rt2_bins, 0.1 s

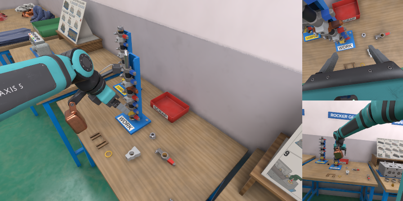R 571 374 214, 49 5 -87, 10 -100 0, 94. Base. Camera 406 -83 633, 43 63 -65, 82 -57 0

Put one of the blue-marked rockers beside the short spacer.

0 131 138 143 128 129 128 25 128 128 128
